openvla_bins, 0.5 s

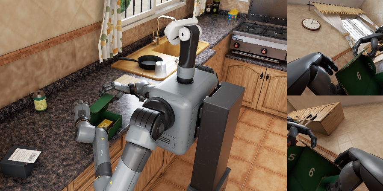R -203 12 1562, -80 59 11, -55 -65 -53, 42, tips 16 18 124, 26 78 125, 6 75 124, -15 71 121. L -284 85 1412, -23 17 96, 14 98 -14, 50, tips 16 -13 124, 27 -79 125, 6 -80 125, -15 -79 121. Base. Camera 1866, 4 -86 -50

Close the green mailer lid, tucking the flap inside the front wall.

128 128 128 128 128 128 108 128 128 128 128 128 128 128 128 128 128 128 128 138 133 132 121 136 131 129 128 128 128 128 128 128 128 128 128 128 128 128 128 128 128
